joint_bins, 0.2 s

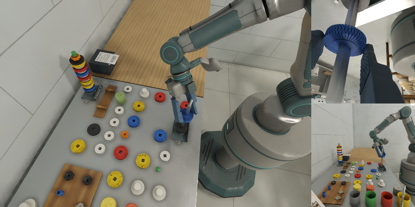R joints -18 23 108 23 79 -141, 379 216 159, -54 23 -81, -50 -86 8, 56. Torso joints 89. Camera 384 591 714, 21 -51 -83, -90 -44 4

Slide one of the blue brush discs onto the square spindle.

128 140 134 130 111 121 120 128
